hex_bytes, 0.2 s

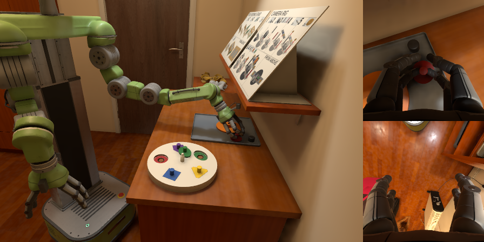R -357 525 434, 0 100 0, 97 0 25, 126, tips 18 -74 147, 18 74 147, -18 74 147, -18 -74 147. L 303 511 869, 60 73 -33, -48 0 -87, 10, tips 18 13 146, 18 -13 146, -18 -14 146, -18 14 146. Base. Camera 551, 2 46 89, 100 -3 0

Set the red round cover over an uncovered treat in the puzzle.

800800800800800800000800800800800800800800800800800800800802806805800800800FFF8007F38048007FA80280080A8088007F97FD800800800
